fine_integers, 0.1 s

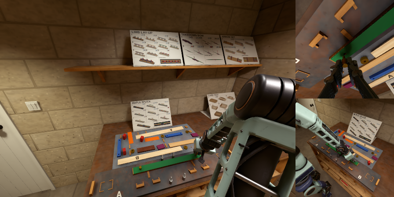R 400 -331 83, 40 -23 -89, 50 87 0, 14. Base. Camera 10 114 691, 90 -21 -39, -23 -97 0
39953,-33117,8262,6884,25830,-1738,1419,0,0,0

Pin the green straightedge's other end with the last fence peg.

40194,-32969,7862,6886,25829,-1741,662,-8,5,0
